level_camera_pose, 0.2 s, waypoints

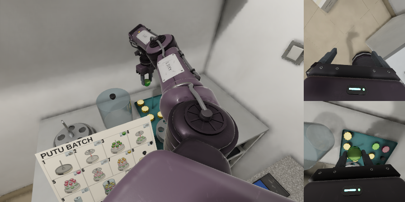R -29 542 712, 0 100 0, 74 0 67, 45. L -566 665 -124, -10 99 4, 40 0 92, 110. Base. Head -66 45. Camera 749, 0 71 71, 100 0 0
R493636428500600500574500567045 L359666219490599504540500592110 B500500500 E500500

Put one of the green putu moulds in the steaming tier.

R484626423500600500574500567039
